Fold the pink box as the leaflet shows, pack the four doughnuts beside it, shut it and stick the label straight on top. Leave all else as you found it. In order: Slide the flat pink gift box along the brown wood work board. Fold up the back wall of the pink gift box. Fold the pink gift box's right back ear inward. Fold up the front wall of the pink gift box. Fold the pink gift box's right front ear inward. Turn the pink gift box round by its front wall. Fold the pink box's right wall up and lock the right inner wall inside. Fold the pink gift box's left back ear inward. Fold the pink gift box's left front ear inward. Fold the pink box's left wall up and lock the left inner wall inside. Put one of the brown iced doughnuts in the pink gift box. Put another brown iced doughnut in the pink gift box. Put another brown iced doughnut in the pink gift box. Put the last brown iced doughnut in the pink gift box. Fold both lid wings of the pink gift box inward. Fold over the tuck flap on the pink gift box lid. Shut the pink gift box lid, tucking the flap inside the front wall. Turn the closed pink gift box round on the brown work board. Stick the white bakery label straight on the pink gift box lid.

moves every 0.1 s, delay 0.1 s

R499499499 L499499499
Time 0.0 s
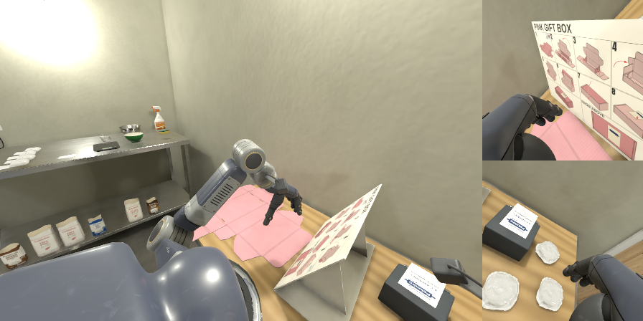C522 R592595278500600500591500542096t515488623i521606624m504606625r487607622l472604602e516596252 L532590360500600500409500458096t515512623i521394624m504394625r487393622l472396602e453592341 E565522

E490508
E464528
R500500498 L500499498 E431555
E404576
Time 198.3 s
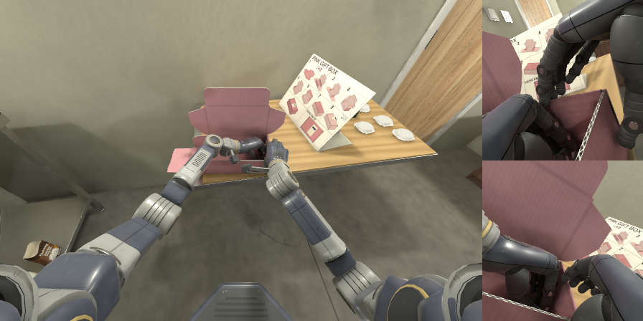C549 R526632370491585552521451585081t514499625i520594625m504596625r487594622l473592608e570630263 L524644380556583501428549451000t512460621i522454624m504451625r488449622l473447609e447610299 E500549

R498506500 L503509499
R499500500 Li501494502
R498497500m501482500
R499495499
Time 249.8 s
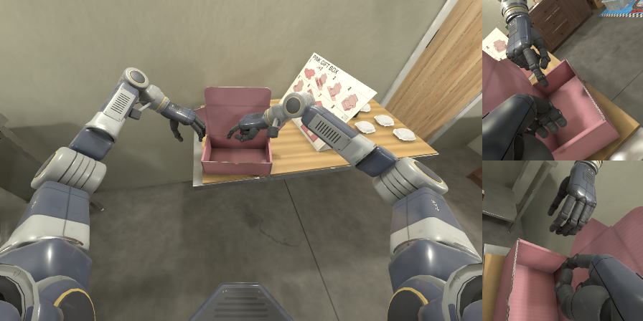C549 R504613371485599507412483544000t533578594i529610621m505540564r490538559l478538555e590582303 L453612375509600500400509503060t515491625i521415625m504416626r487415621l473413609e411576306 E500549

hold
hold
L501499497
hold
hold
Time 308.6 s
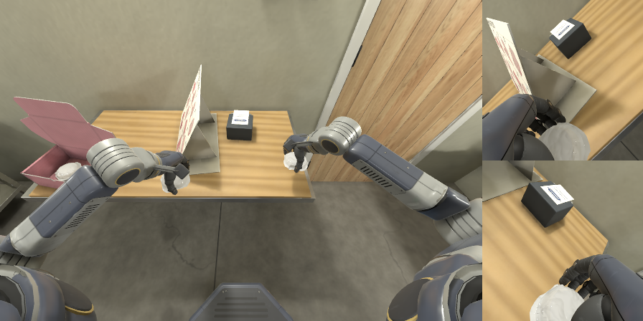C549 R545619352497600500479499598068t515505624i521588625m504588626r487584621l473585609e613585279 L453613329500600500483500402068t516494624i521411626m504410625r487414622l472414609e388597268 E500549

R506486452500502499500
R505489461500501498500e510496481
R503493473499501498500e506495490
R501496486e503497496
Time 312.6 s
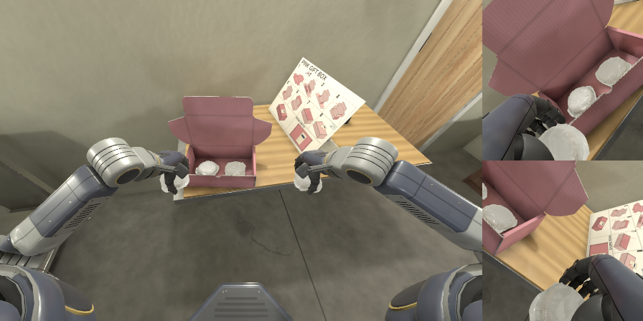C549 R548613330501600500482500598069t515505624i521588625m504588626r487584621l473585609e620584267 L453613330500600500483500402068t516494624i521411626m504410625r487414622l472414609e388597269 E500549

B496536494
B497530495
B497525496
B497519497
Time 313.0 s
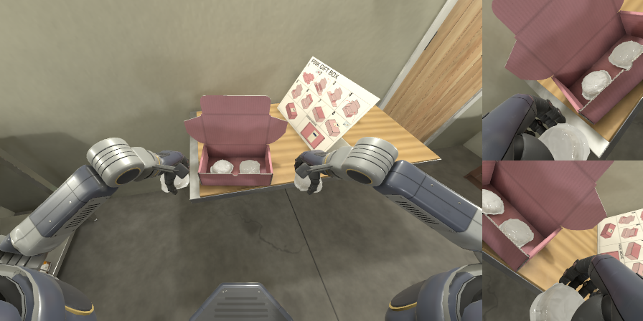C549 R548613330501600500482500598069t515505624i521588625m504588626r487584621l473585609e620584267 L453613330500600500483500402068t516494624i521411626m504410625r487414622l472414609e388597269 E500549

B498513498
B499506499
hold
hold
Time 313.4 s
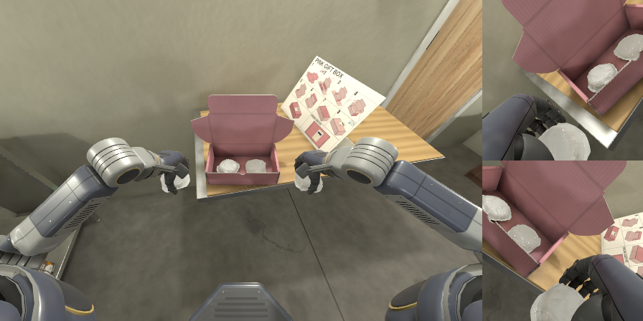C549 R548613330501600500482500598069t515505624i521588625m504588626r487584621l473585609e620584267 L453613330500600500483500402068t516494624i521411626m504410625r487414622l472414609e388597269 E500549

hold
hold
hold
hold
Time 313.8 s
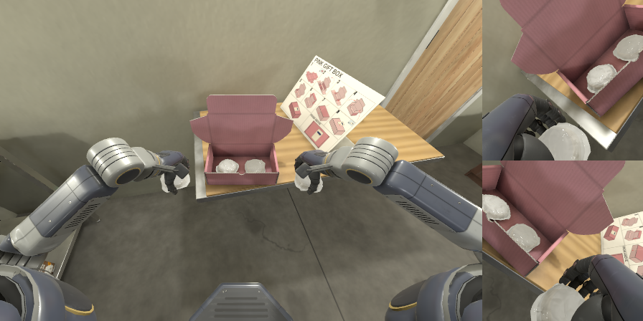C549 R548613330500600500482500598069t515505624i521588625m504588626r487584621l473585609e619584267 L453613330500600500483500402068t516494624i521411626m504410625r487414622l472414609e387597268 E500549

hold
hold
hold
R498499500
R490500507500501501500
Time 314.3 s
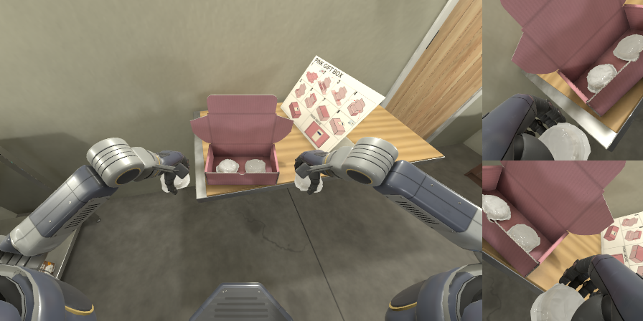C549 R548613330500600500482500598069t515505624i521588625m504588626r487584621l473585609e619584267 L453613330500600500483500402068t516494624i521411626m504410625r487414622l472414609e388597268 E500549

R480500515500502501500
R469501522500502501500
R462501527500502501500
R460500528500502502500e470496544
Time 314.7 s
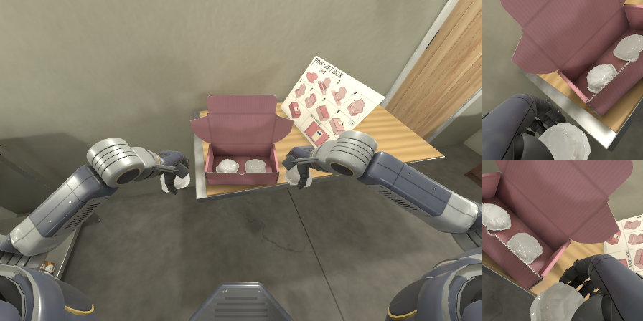C549 R540613336499600499485501599069t515505624i521588625m504588626r487584621l473585609e614584278 L453613330500600500483500401068t516494624i521411626m504410625r487414622l472414609e387597268 E500549

R460500529501502502500e469494540
R461501529501502502500e466495536
R462502530501502502500e466496531
R468507534501502502500e469499524
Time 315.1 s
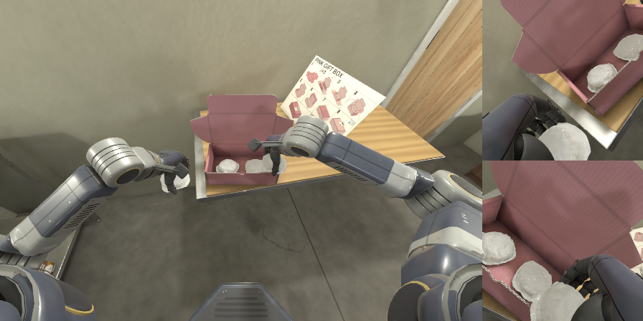C549 R523614349497600499488501599069t515505624i521588625m504588626r487584621l473585609e600582296 L453613329500600500483500401068t516494624i521411626m504410625r487414622l472414609e388597268 E500549

R476512536501502502500e472502518
R487514530500502502500e482504510
R497512522
R502507512501501501500
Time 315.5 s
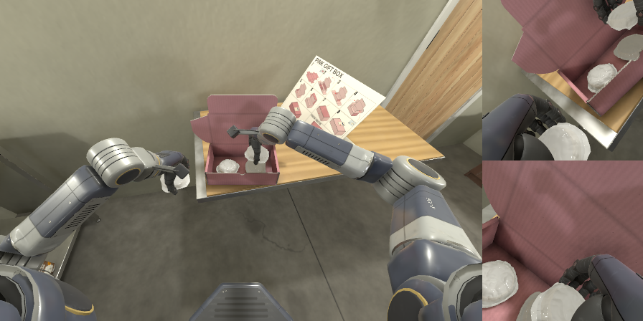C549 R512619363494600499490501600069t515505624i521588625m504588626r487584621l473585609e588582305 L453613329500600500483500401068t516494624i521411626m504410625r487414622l472414609e388597268 E500549

hold
hold
hold
hold
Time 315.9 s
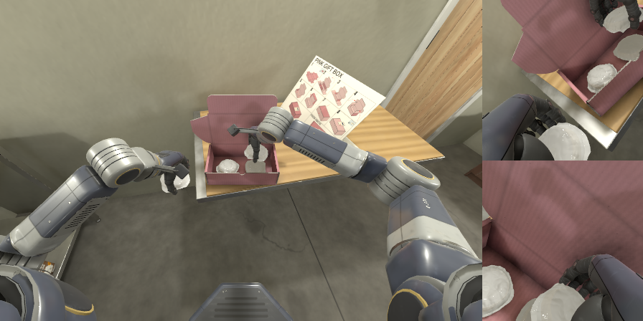C549 R512621367493600500491500600069t515505624i521588625m504588626r487584621l473585609e587583305 L453613329500600500483500402068t516494624i521411626m504410625r487414622l472414609e388597268 E500549

hold
hold
R501499499
hold
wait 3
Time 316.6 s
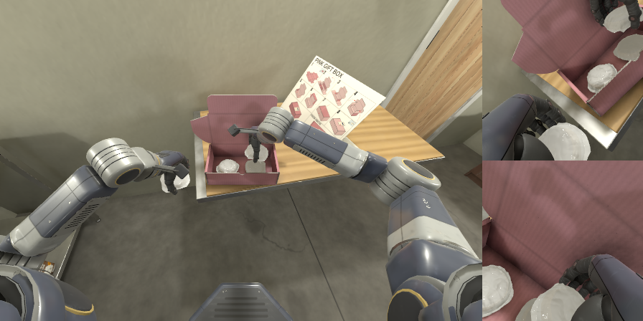C549 R512621367493600500491500600069t515505624i521588625m504588626r487584621l473585609e587583305 L453613329500600500483500401068t516494624i521411626m504410625r487414622l472414609e388597268 E500549

R500512499
R500525499
R500531499
R500529499e499512495
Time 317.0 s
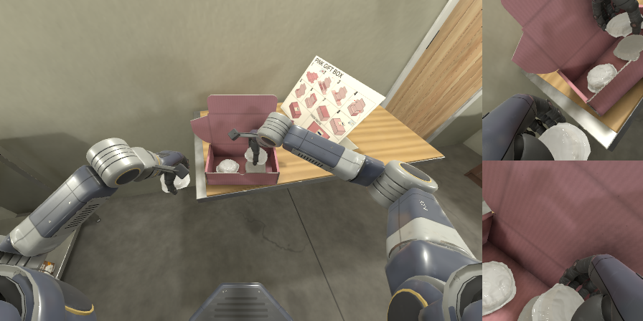C549 R512626367493600500491500600068t515505624i521588625m504588626r487584621l473585609e587586304 L453613329500600500483500401068t516494624i521411626m504410625r487414622l472414609e388597268 E500549

R501523499
R501516499t500501500i500499500
R500508499t500499501i500502501m500502500r500503501l500503499
Rt500494501i500507501m500507500r500510501l500509498
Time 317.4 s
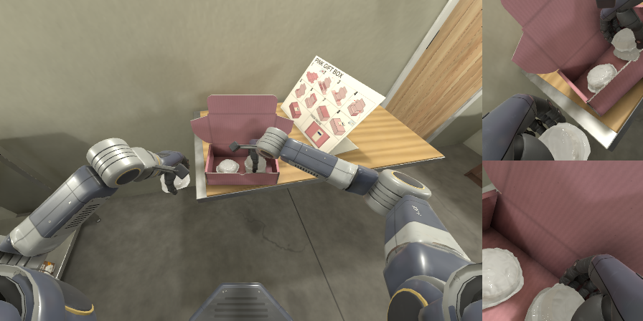C549 R512637367493600500491500600069t515504624i521588625m504588626r487584621l473585609e587590302 L453613329500600500483500401068t516494624i521411626m504410625r487414622l472414609e388597268 E500549

Rt500492500i500510500m500510500r501514500l500511497
Rt500493499i500508499m500509499r501512499l500511496
Rt500495499m500505499
Rt500498500i500501500m500501500
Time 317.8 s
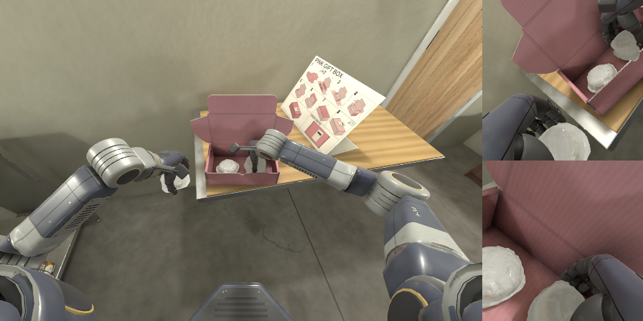C549 R512637367493600500491500600087t515496625i521598626m504598626r488597622l473596606e587591302 L453613329500600500483500402068t516494624i521411626m504410625r487414622l472414609e388597268 E500549

hold
hold
hold
hold
R501487499
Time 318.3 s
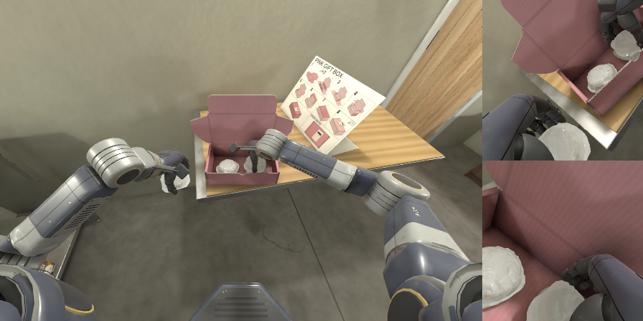C549 R512637367493600500491500600090t515494625i521599626m504599625r488600621l473600604e587591302 L453613329500600500483500401068t516494624i521411626m504410625r487414622l472414609e388597268 E500549

R501475499
R500470499500499500500
R501470498500498499500e502482507
R506466492
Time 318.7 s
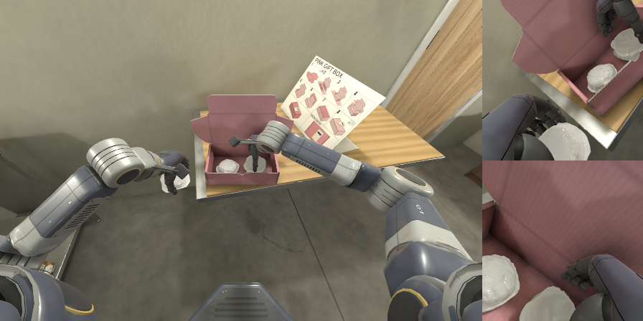C549 R512629367493600500491500600090t515494625i521599626m504599625r488600621l473600604e587588303 L453613329500600500483500402068t516494624i521411626m504410625r487414622l472414609e388597268 E500549

R514465484500499498500
R524475475500498498500
R531488468e530499479 L503499500
R534495464500499499500e533502473 L511499507500499500500
